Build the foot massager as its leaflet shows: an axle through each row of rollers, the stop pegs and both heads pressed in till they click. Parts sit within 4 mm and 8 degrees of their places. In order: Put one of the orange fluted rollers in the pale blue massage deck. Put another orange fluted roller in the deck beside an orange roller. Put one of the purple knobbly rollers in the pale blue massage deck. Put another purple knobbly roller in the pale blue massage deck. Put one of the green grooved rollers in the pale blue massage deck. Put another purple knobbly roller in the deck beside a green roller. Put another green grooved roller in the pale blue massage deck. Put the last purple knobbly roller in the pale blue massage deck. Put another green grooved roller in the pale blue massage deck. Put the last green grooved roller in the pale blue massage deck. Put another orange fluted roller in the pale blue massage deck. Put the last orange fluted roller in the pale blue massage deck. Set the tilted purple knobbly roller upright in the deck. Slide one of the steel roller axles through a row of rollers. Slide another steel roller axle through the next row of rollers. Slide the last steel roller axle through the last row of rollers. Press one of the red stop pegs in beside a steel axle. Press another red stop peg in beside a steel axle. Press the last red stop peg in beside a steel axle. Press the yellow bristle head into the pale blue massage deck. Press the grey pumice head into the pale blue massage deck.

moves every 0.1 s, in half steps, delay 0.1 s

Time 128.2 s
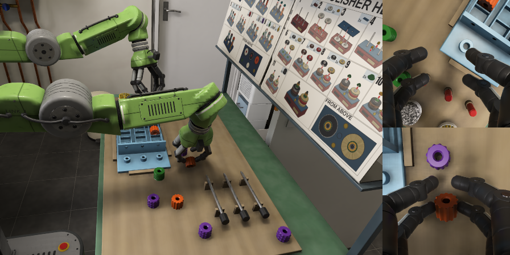C533 R510635416491593536597500525014t518484645i518514644m482520646r482479646e442575371 L471615480527592473430500428044t518530647i518470647m482470646r482530647e388576463

R496506503517500504500
R496506503517500504500
hold
R498498498
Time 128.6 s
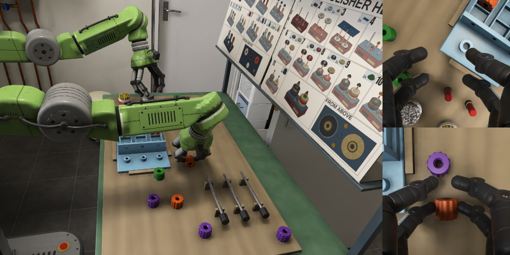C533 R510636418489587547597499525014t518484645i518514644m482520646r482479646e442576368 L471615480527592473430500428044t518530647i518470647m482470646r482530647e388576463

R498476498
R496450501498500500500
R487422508496500501500e495474509 Le504512501
R472412518494500499500e488472514
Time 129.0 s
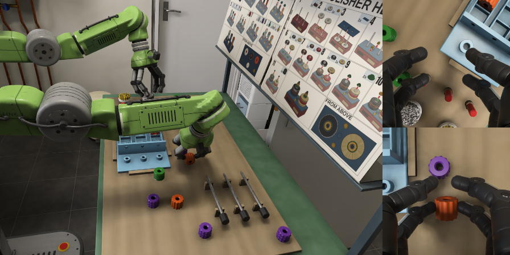C533 R510629418489588547597500524014t518484645i518514644m482520646r482479646e441573368 L472615480527592473430500428044t518530647i518470647m482470646r482530647e388577463

R451428539492500499500e472486520
R429454556492500499500e457494526 Le502498502
R414478566492498501500e449506527 Le504506501
R414482568494498499500
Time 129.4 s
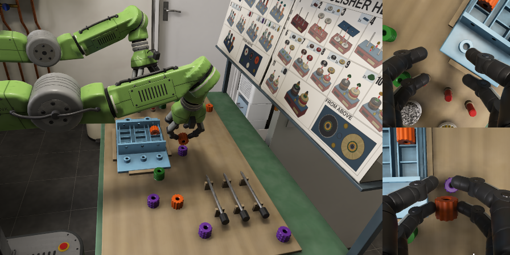C533 R499617426490590542597500524014t518484645i518514644m482520646r482479646e432572373 L471615480527592473430500428044t518530647i518470647m482470646r482530647e388577463

R414490566494498499500
R420498563494500501500 L500498498500498500500
R443520544494500501500
R470540520
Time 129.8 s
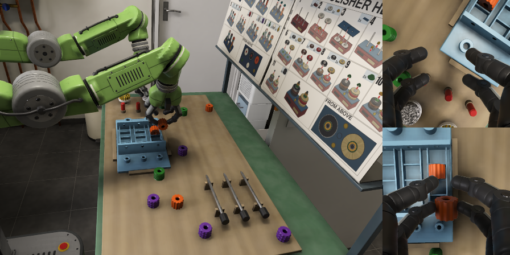C533 R483616440491592538597500524014t518484645i518514644m482520646r482479646e423574377 L471615480527592473431500428044t518530647i518470647m482470646r482530647e388577463

R488534504
R496514499500500500500
hold
R498498498
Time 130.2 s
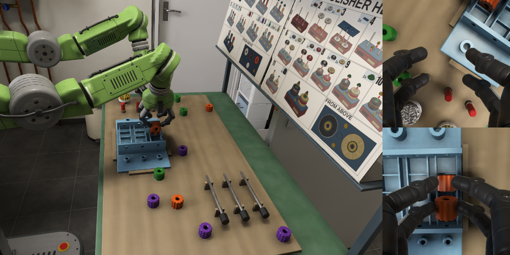C533 R480621441491593536597500524014t518484645i518514644m482520646r482479646e422576377 L472615480527592473431500428044t518530647i518470647m482470646r482530647e388577463

L496498499
hold
hold
R499498496
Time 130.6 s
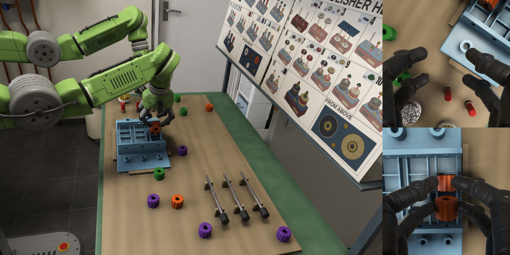C533 R480621441491593536597500524014t518484645i518514644m482520646r482479646e422576377 L471615480528592473431500428044t518530647i518470647m482470646r482530647e388577463

hold
hold
hold
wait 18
R498508500504500501500r500507498
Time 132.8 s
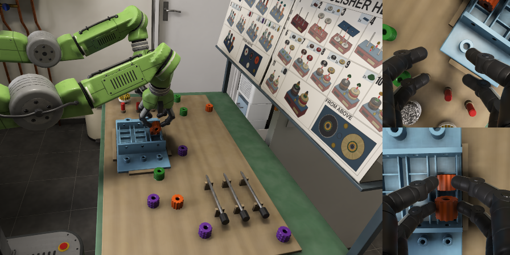C533 R480621441491593536597500524014t518484645i518514644m482520646r482479646e422576377 L471615480527592473431500428044t518530647i518470647m482470646r482530647e388577463

R498518500508500501500t500499500i500501500m500494498r500506498
R500528498510500503500i500502501m500495499r500505499
R499528494512500502500
R499524494t500499501
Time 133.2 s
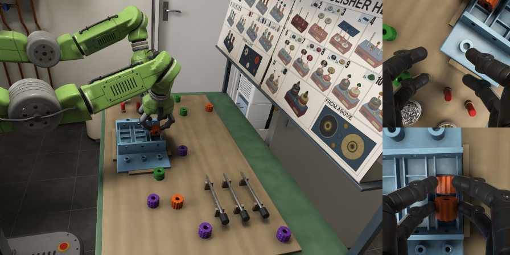C533 R481626441489590542597500524016t518483645i518515645m482521646r482479646e422579375 L471615480527592473431500428044t518530647i518470647m482470646r482530647e388577463

R497518496504500499500m500495499r500505499
R498508498502500500500i500501500
R497504496m500496499
R499500496
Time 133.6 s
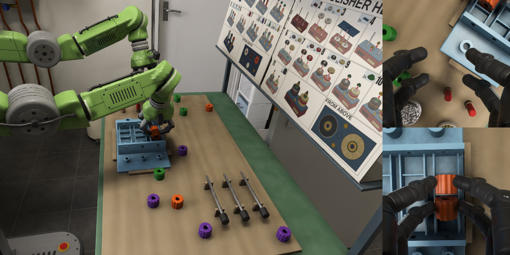C533 R481629441489589544597500524017t518483646i518516645m482521646r482479646e421581374 L471615480527592473431500428044t518530647i518470647m482470646r482530647e388577463

R499500496r500504499
R500500498492500497500
R498504502483500496500
R497506506483500496500
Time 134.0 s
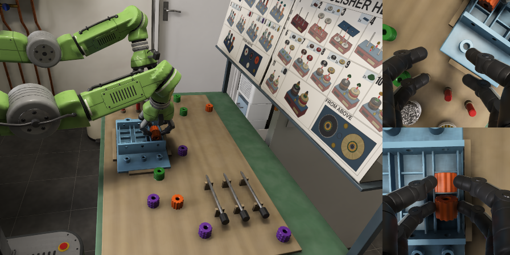C533 R481629441490591539597500524018t518483646i518516645m482521646r482479646e422580376 L471615480527592473431500428044t518530647i518470647m482470646r482530647e388577463

R495508505485500496500
R496502503
hold
hold
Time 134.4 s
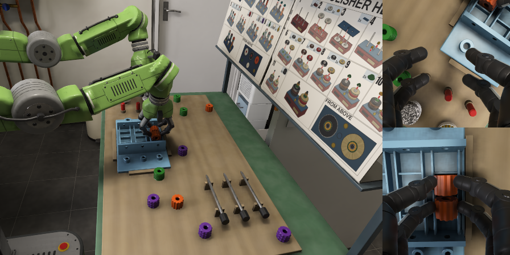C533 R480630442492594533597500524018t518483646i518516645m482521646r482479646e422579378 L471615480527592473431500428044t518530647i518470647m482470646r482530647e388577463

hold
hold
hold
hold
